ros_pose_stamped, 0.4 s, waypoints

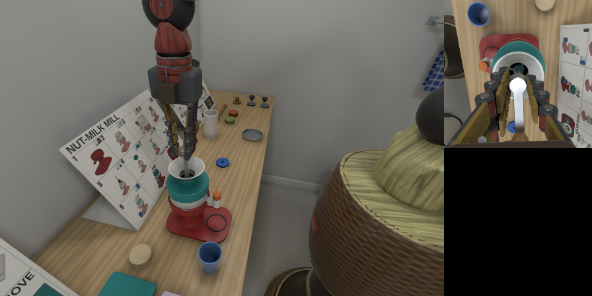R 570 54 281, -1 0 -100, 100 -6 0, 22. Base. Camera 412 451 574, 13 -81 -57, -98 -18 3
pose: {position: {x: 0.5704, y: 0.0541, z: 0.2810}, orientation: {x: -0.729, y: -0.685, z: 0.003, w: 0.000}}
gripper: {position: 0.0218}
base: {forward: 0.0000, left: 0.0000, turn_left: 0.000}

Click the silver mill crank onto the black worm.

pose: {position: {x: 0.5698, y: 0.0467, z: 0.2762}, orientation: {x: -0.729, y: -0.685, z: 0.004, w: 0.000}}
gripper: {position: 0.0098}
